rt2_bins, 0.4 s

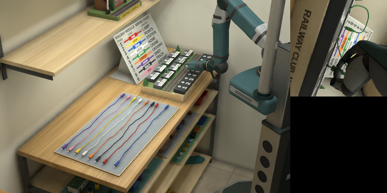R 567 59 914, 81 -44 -39, 51 86 8, 1, tips 17 34 106, 19 56 108, 7 45 64. Base. Camera -1200 1541 2102, 71 -47 -52, -55 -84 0

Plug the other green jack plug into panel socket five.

0 128 128 133 128 128 128 255 129 129 128 128 128 128 128 128 127 128 128 128
